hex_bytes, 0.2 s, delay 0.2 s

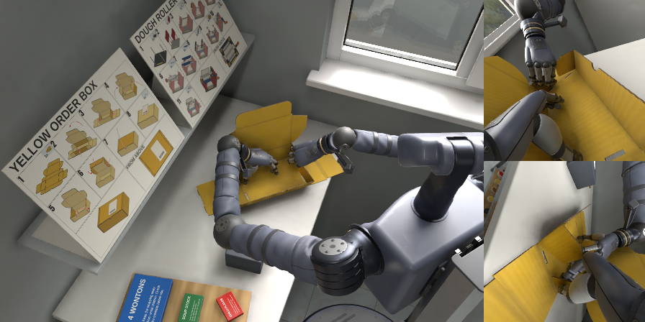R 197 1256 1081, -24 78 58, -87 9 -48, 0, tips 12 39 124, 20 52 126, 5 51 123, -13 48 122, -27 49 109. L 65 1271 1019, 2 100 4, -92 3 -38, 96, tips 15 10 122, 21 -106 124, 5 -97 126, -13 -107 122, -28 -104 102. Base. Camera 1286, 0 76 65, 100 0 0

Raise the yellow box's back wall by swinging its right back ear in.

800800800800800800FFF8008008008008008008008008008008008008008008008018048008008008000078008008008008008007F27B07F9800800800800800800800800800
